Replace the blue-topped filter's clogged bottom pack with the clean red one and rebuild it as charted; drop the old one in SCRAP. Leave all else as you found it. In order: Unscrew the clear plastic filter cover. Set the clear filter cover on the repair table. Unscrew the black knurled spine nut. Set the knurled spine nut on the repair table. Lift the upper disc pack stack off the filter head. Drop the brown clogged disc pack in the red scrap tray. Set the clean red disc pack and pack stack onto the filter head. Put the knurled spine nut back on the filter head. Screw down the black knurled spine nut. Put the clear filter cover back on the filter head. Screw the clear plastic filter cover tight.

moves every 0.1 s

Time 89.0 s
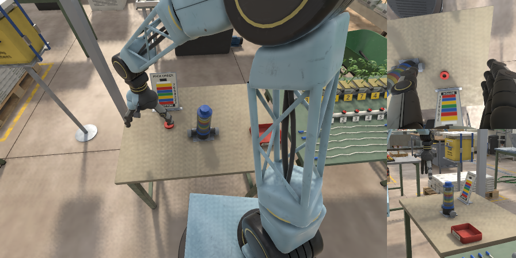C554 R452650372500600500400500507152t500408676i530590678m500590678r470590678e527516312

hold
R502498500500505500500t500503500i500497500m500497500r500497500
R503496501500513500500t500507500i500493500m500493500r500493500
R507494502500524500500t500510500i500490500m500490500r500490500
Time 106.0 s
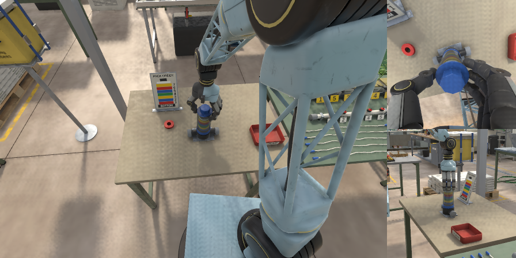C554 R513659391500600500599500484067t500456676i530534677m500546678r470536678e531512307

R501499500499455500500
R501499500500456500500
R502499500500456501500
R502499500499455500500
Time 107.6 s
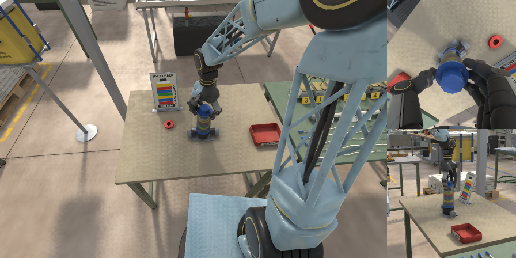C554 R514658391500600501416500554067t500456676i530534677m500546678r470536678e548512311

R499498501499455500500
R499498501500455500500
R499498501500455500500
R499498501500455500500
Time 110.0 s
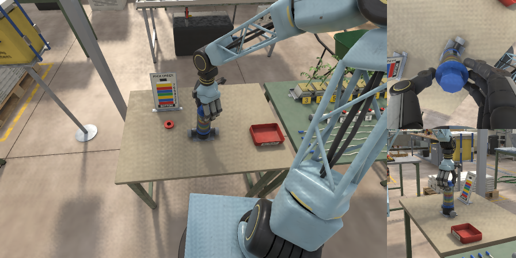C554 R514658391500600500552500415072t500453676i530535678m500548678r470537678e573518321

Rt500497500i500504500m500504500r500505500
R500500500500503500500t500493500i500513500m500507500r500511500
R500500500500520500500t500492500i500514500r500512500
R500500499500538500500t500495500
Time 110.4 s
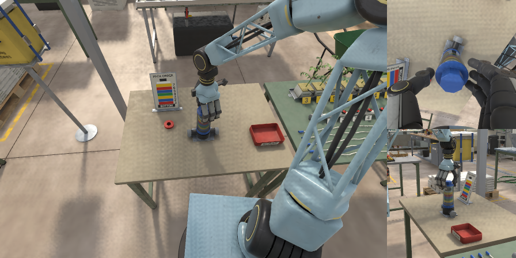C554 R513658391500600500533500406084t500447676i530547678m500554678r470548678e572518320

R500500499500546500500t500499500m500501500
R500500500500547500500t500501500m500499500
R500500501500546500500m500498500
R500499500500546500500m500497500
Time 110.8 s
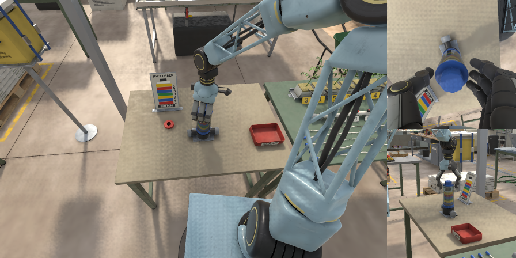C554 R513658391500600500463500407083t500446676i530550678m500553678r470550678e564515317

R500499500501546500500m500497500
R500500500500545500500
R500500500500545500500
R501500500500545499500
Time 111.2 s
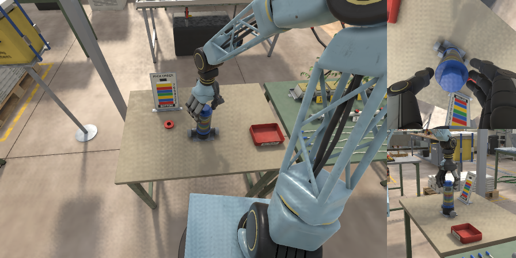C554 R514658391500600500412500453081t500446676i530550678m500551678r470550678e558514315

R500500499500544499500
R500500500500544500500
R500500500500544500500
R500499500500544500500
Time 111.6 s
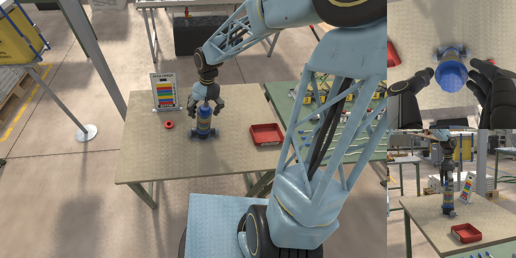C554 R513658391500600500402500518081t500446676i530550678m500551678r470550678e552513313

R500499500500544500500
R500500500500545500500
R500500500500545500500
R500500500501544499500
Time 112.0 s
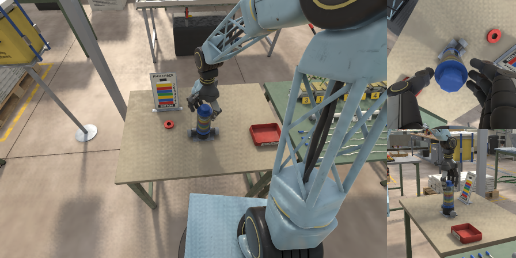C554 R514658391500600500436500577081t500446676i530550678m500551678r470550678e548512312

R500500499501544499500
R500500499500544500500
R500500500500544500500
R500500500500544500500
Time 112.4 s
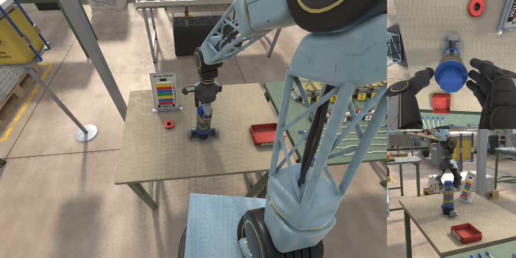C554 R513658391500600500498500600081t500446676i530550678m500551678r470550678e543512310

R500500500500544500500
R501500500500545500500
R500500500501545500500
R500499500501544500500
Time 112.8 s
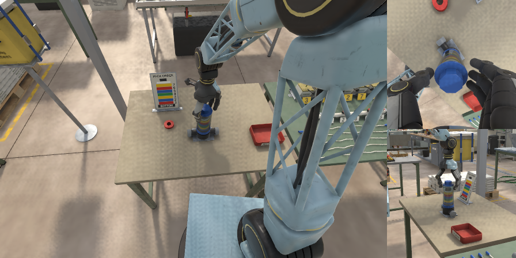C554 R513658391500600500562500579081t500446676i530550678m500551678r470550678e539512309

R500499500500543500500
R500500500500543500500
R500501500500543499500
R500500499500544499500
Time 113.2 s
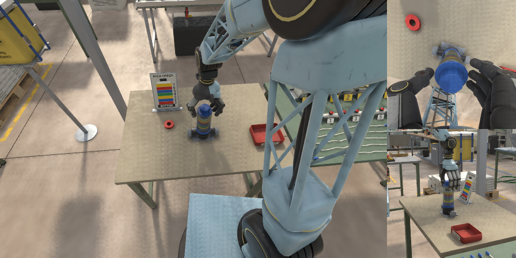C554 R514658391500600500597500524081t500446676i530550678m500551678r470550678e535512308

R500500500500544500500
R500500500501544500500
R500500500501544500500
R500500500500544500500
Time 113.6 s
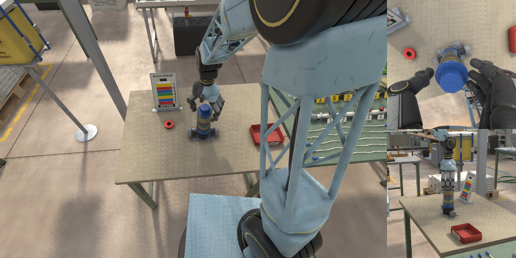C554 R514658391500600500591500458081t500447676i530550678m500551678r470550678e531512306

R500500500500544500500
R500500500500545500500
R500500499500545500500
R501500500500543500500
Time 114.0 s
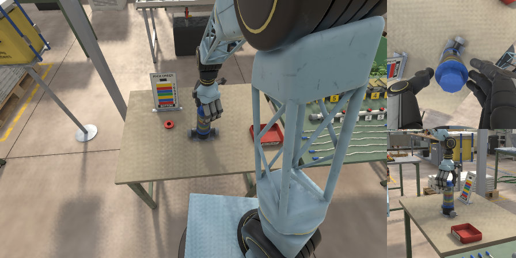C554 R514658391499600500543500410081t500447676i530550678m500551678r470550678e527513305

R501500500500529499500
R500500500500511499500
hold
hold
Rt500503500i500497500m500497500r500497500
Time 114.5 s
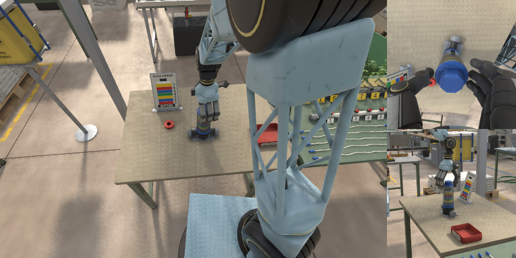C554 R514658391500600500527500404081t500447676i530550678m500551678r470550678e524513305

Rt500506500i500494500m500494500r500494500
Rt500509500i500490500m500491500r500490500
Rt500511500i500489500m500489500r500489500
Rt500512500i500488500m500501500r500488500
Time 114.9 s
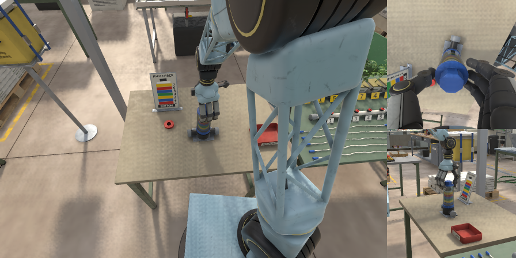C554 R514658391500600500527500404070t500453676i530540678m500546678r470540678e525513305

Rt500499500i500488500m500501500r500488500
Rt500503499i500499500m500497499r500499500
Rt500512498i500498499m500490499r500498499
Rt500522495i500495498m500488498r500495498
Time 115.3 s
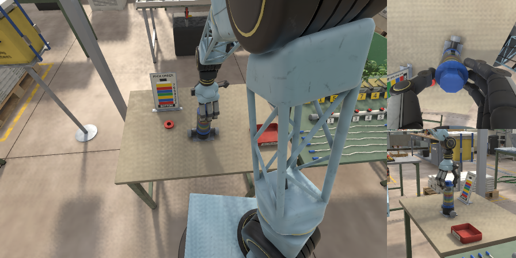C554 R514658391500600500527500404069t500454676i530536678m500546678r470535678e525513305

R500500500500497500500t500524495i500492498m500488499r500492498
R501499500500481500500t500524495i500491498m500486498r500491498
R501499499500464501500
R501499499500456501500m500485498
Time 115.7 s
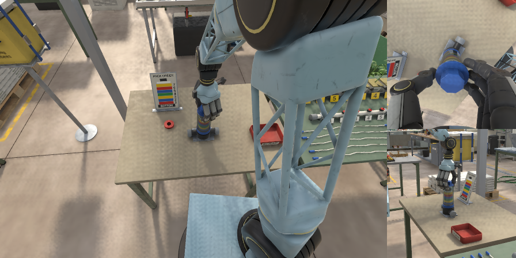C554 R514658391500600500559500419068t500455676i530535677m500546678r470535678e527513305

R501499499500455500500
R501499499500455500500
R502499500500455500500
R502499500500455500500
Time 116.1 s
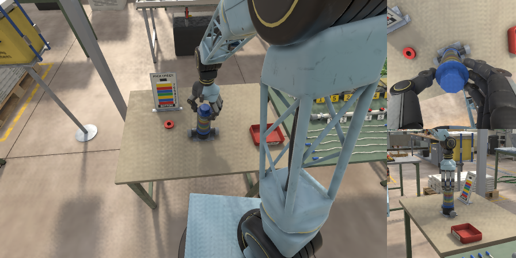C554 R513658391500600500597500475068t500455676i530535677m500546678r470535678e531512307

R502499500500455500500
R502499500500456501500
R502499501500456501500
R502499501500457500500
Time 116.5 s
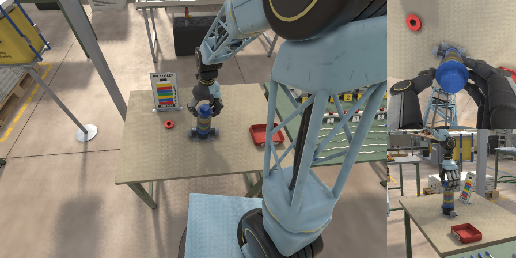C554 R513658391500600500592500540068t500455676i530535677m500546678r470534678e535512307

R502499501500457500500
R502499501499456500500
R502499502499456500500
R502499502500457500500
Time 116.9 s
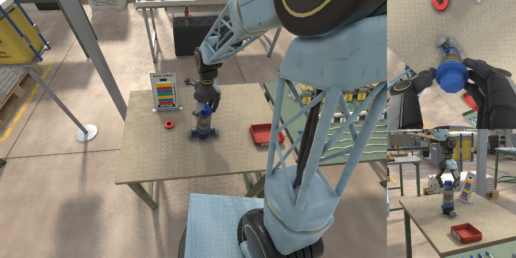C554 R514658391500600500548500588068t500455676i530535677m500546678r470534678e539512309

R502499502500457500500
R501499502500457500500
R501499502500456501500
R501499502500455500500
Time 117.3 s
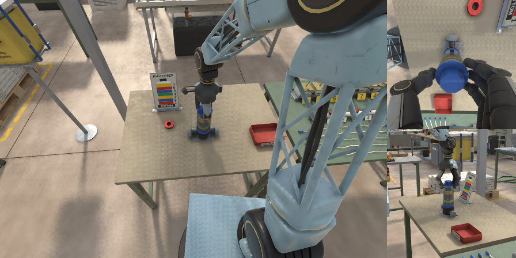C554 R514658391500600500484500599068t500455676i530535677m500546678r470534678e543512310

R501499503500455500500
R500499503499455500500
R500499502500455500500
R500499502500455500500
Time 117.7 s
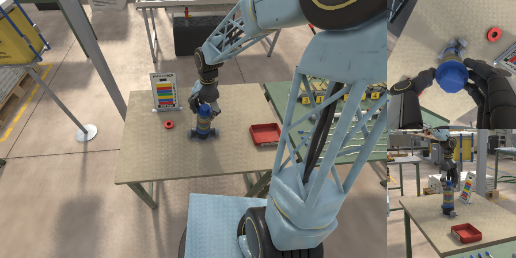C554 R514658391500600500426500567068t500455676i530535677m500546678r470534677e547512311

R500499502500455500500
R499499502500455500500
R499498502500455500500
R499499502500455500500
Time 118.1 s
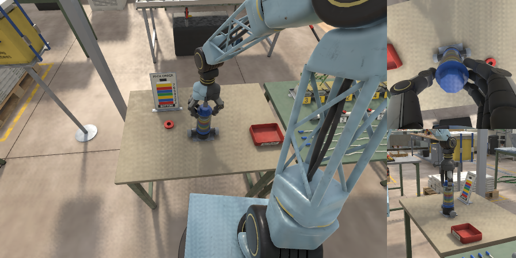C554 R514657391500600500400500505068t500455676i530535677m500546678r470534677e552512312

R499499501500454500500
R499498501500454500500
R499498501500455500500
R499498501500455500500
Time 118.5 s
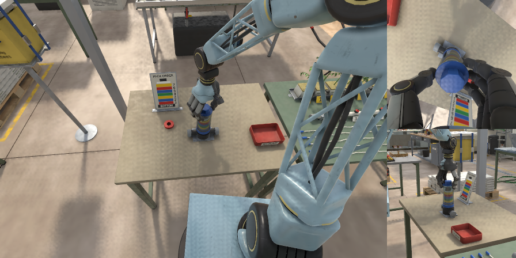C554 R514657391500600500419500441068t500455676i530535677m500546678r470534678e557513314

R499498500500455500500e516503506
R499498500500455500500
R499499500500455500500
R499498499500454500500
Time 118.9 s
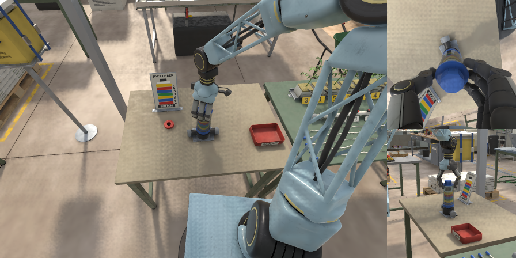C554 R514657391500600500475500403068t500455676i530535677m500546678r470534678e563515317

R500498499500454500500
R500499500500454500500
R500500500500454501500
R500500500500462501500
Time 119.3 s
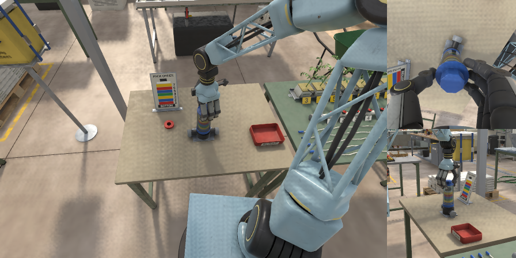C554 R514657391500600500543500410068t500455676i530535677m500546678r470534678e571517320

R501498499500481500500e513505504
R500497499
R500497500e507502501
R500497500e507503502
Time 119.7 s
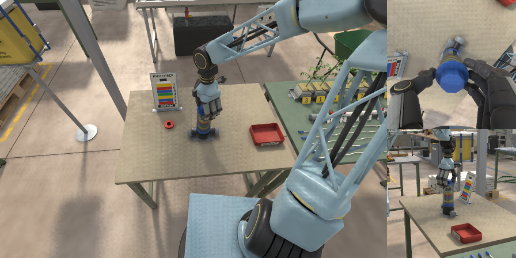C554 R514656391500600500552500414068t500455676i530535677m500546678r470534678e576519321

hold
R500499500
hold
hold
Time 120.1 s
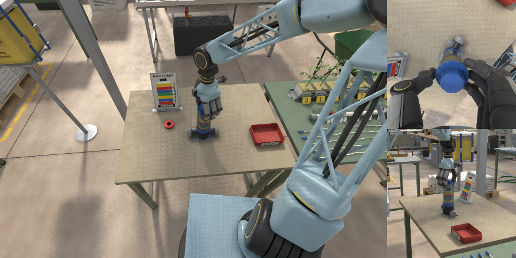C554 R514655391500600500551500414068t500455676i530535677m500546678r470534678e577519321

R500491500500502500500e506500498
R499482500500504500500e510499494
R501470500500507500500e505493485
R500461500500509500500
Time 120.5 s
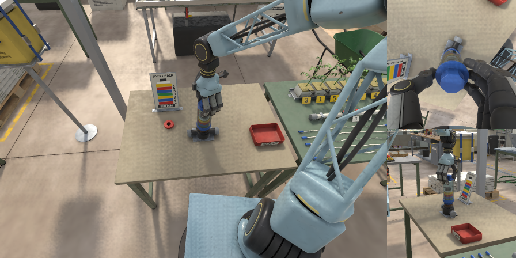C554 R514646391500600500544500410068t500455676i530535677m500546678r470534678e579518317

R499455500500510500500
R500456500500510500500
R501459501499510500500
R500464500499509500500
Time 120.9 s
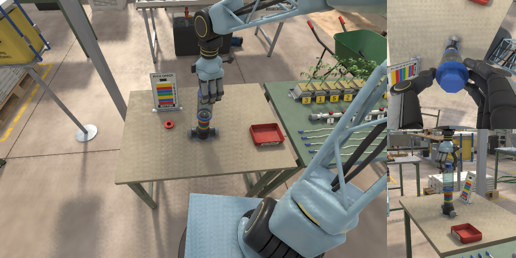C554 R514627391500600500530500405068t500455676i530535677m500546678r470534678e575512306

R500473500500507500500
R500482500500505500500
R500492500500503500500
hold
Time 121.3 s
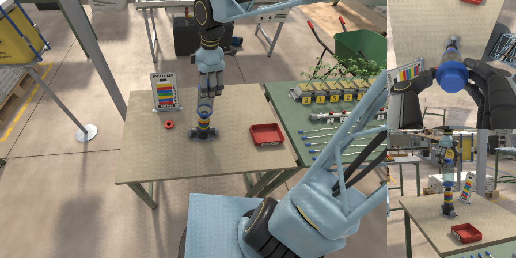C554 R514621391500600500524500403068t500455676i530535677m500546678r470534678e572510300

hold
hold
R503493503500510500500
R508487507499520500500
R517488515500527500500
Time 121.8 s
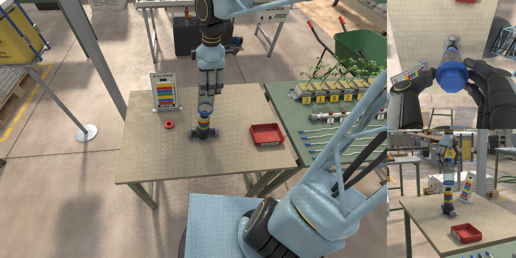C554 R515618393500600500509500400068t500455676i530535677m500546678r470534678e571509300

R526495525500532500500
R531504531500534500500
R534513534500534500500
R534521533500534499500
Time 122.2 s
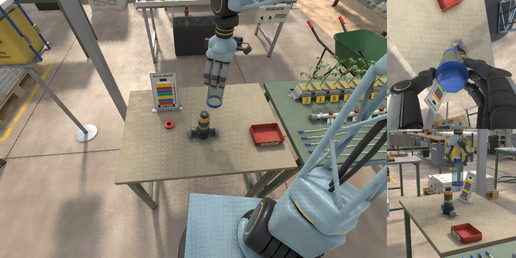C554 R528619405499600499460499408068t500455676i530535677m500546678r470534678e573512306

R532527531500534499500
R528534528501534499500
R525539524501534499500
R520542520501533499500
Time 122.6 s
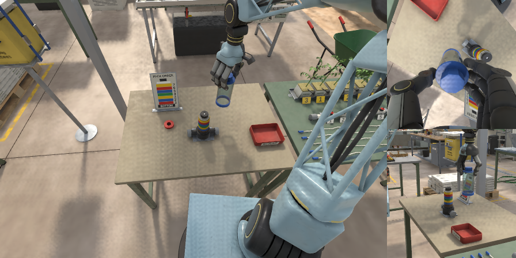C554 R541634418500600499419499441068t500455676i530535677m500546678r470534678e577518319

R517545516501533500500
R513549512501534500500
R509550508501534499500
R504547505501533499500
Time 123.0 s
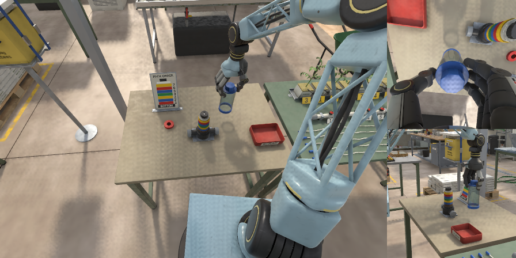C554 R547655423500600499401500489068t500455676i530535677m500546678r470534678e576525330

R501541501501530499500
R501532499501520500500
R500522499501509500500
R499514499
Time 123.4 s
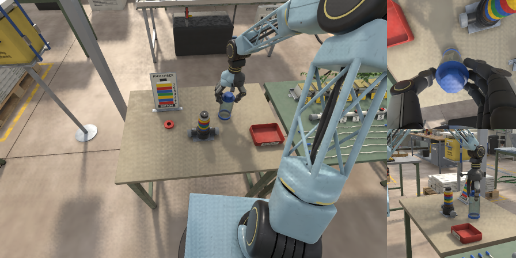C554 R547670424500600499402500521068t500455676i530535677m500546678r470534678e573529337

R499509499
R500504499
hold
hold
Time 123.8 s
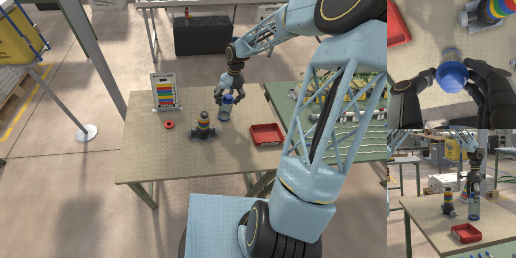C554 R547672424500600500402500521068t500455676i530535677m500546678r470534678e573530338

Rt500518497i500495499m500486499r500494499
Rt500510501i500502501m500494502r500503501
Rt500492506i500531506m500513505r500535504
R500502500t500466505i500567494m500533503r500573491
Rt500454499i500578480m500538499r500572485
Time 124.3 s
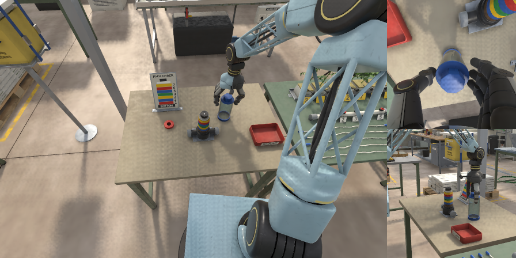C554 R547672424500600500402500521090t500446681i530565683m500560683r470568682e573530338

Rt500461495i500558475m500526496r500555477
Rt500480495m500516496r500523486
Rt500490497i500512491r500513490
Rt500494498
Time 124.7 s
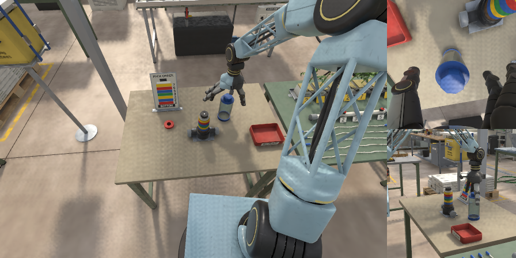C554 R547672424500600500402500521152t500410677i530623658m500590679r470619662e573530338

Rt500498499m500501500
R500496500500507500500t500503499m500496500r500503497
R500490500500519500500t500507500m500492500
R500481500500531500500t500509499m500490499
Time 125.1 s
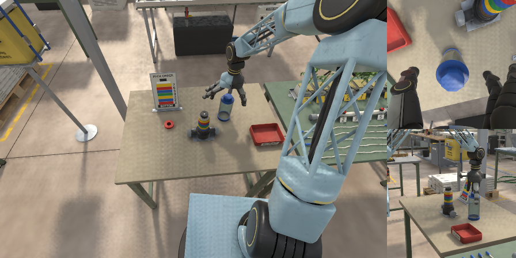C554 R547670424500600500406500534151t500411677i530625657m500586679r470623659e571529337

R500473500500542500500t500510499m500490499
R499471499500546500500t500509499m500490499
R497472497500546500500t500508499m500490500
R494475494500544499500t500507500m500490500
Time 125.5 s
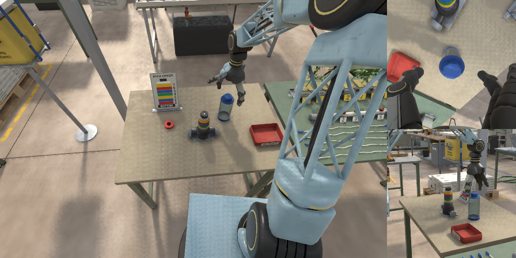C554 R547659423499600500447500585127t500423676i530625657m500573678r470621660e563523330

R489478489500542499500t500507500m500489500
R484480485500541500500t500507500m500489500
R482482482500540500500t500507499m500489500
R480486480500539500500t500508499m500489500
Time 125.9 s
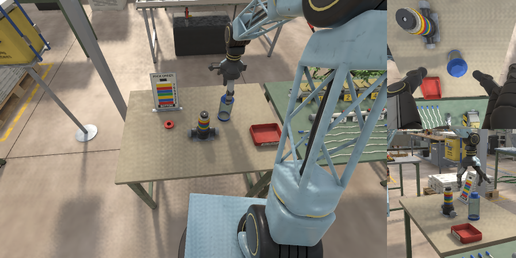C554 R541650417500600500508500600106t500431676i530625657m500560678r470621660e554517322

R478489479500538500500t500508500m500488500
R478492479499537500500t500509500m500488500
R478494479499536500500t500509500m500488500
R478496478500536500500t500509500m500488500
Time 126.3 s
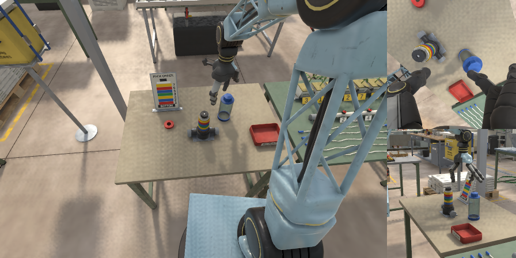C554 R531646408500600500561500579083t500440676i530625657m500546678r470621660e548513313

R478497478500536500500t500509500m500489500
R478499478500536500500t500509500m500495500
R479502480500536500500t500510500m500495500
R480505481500537500500t500511500
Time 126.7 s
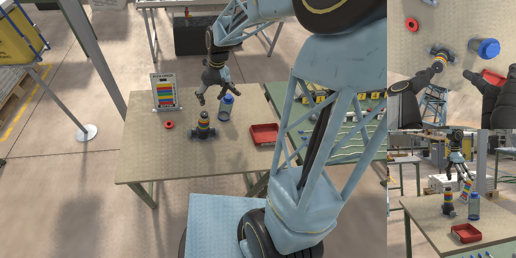C554 R521646399500600500594500535064t500449676i530625657m500537678r470621660e542510306

R482506482499537500500t500512500
R486509486499537500500t500501500
R490512490500539500500t500505499i500497503m500490498r500502498e494501500
R492514493500541500500t500502500i500500501m500500501r500504497
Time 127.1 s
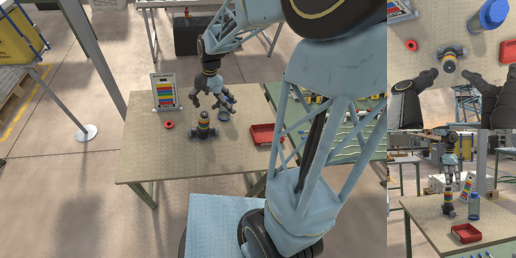C554 R515650392500600500597500477052t500457676i530624657m500533678r470621660e539510304

R496517496500542500500t500505500m500502500
R499519498500542500500t500504500i500501499m500505501
R500516500500542500500t500504500
R500512500500543500500
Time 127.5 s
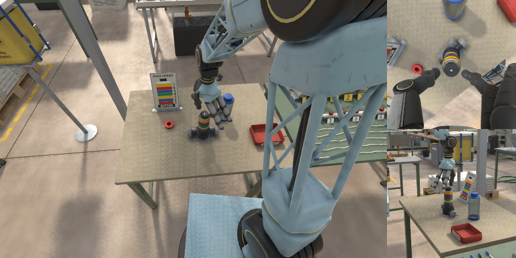C554 R514657391500600499564500423049t500462676i530623658m500534678r470624657e534512307

R500509500501537499500
R500506500500525499500i500502498e486503500
R501504500500514500500e486502498
R500502500e489501498
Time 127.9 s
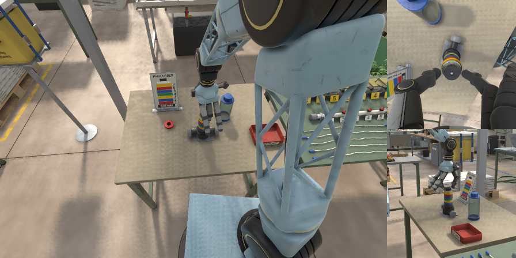C554 R514660391500600500527500404048t500463676i530623659m500534678r470625657e528513307

Re494501499
R500500500
hold
hold
Rt500501500i500502498m500499500
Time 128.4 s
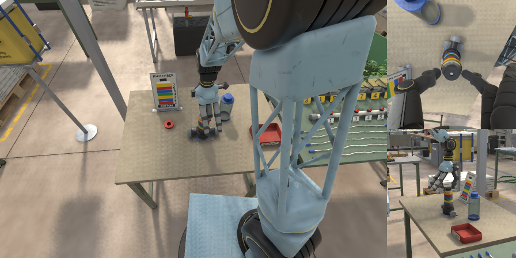C554 R514660391500600500527500404048t500463676i530623659m500534678r470625657e526513307

Rt500505500m500495500e496500499
Rt500508500m500492500
Rt500510500m500489500
Rt500511500m500488500
